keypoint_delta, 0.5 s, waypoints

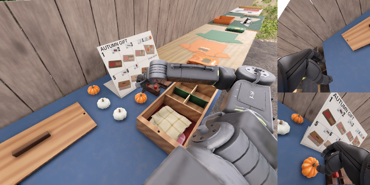R 14 392 450, -3 100 8, -41 -9 91, 27, tips 12 19 105, 18 60 106, 4 59 106, -10 60 102, -23 62 92. L -499 296 -201, 0 100 0, 89 0 -45, 44, tips 13 -11 105, 17 -67 105, 3 -68 105, -11 -68 102, -24 -70 92. Base. Head -40 43. Camera 488, 0 68 73, 100 0 0

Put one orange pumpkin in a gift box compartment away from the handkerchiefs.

R498539498501501496498500505t500499500i500500500m500500500r500499500l500500500 L500500500504500498496500502t500500500i500500500m500500500r500500500l500500500 B500500500
